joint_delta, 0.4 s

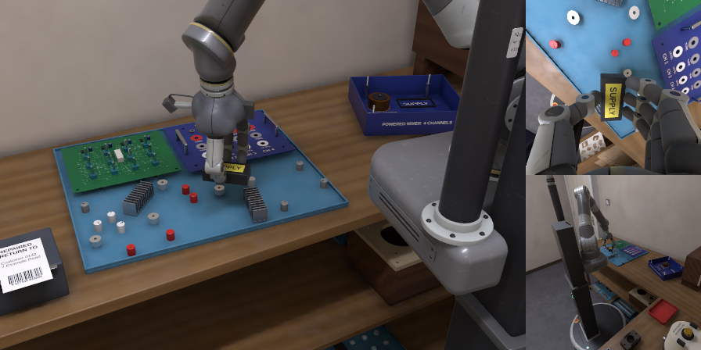R joints -71 32 -27 117 1 37 59, 413 339 915, 14 -7 -99, 87 -48 15, 36, tips 0 -32 175, 30 28 177, 0 27 178, -30 27 177. Torso joints 788. Base. Camera -567 599 1549, 79 -28 -55, -33 -94 0

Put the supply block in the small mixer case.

R620454491554478469372485t500531487i500483495m500482494r500481494 B500500500
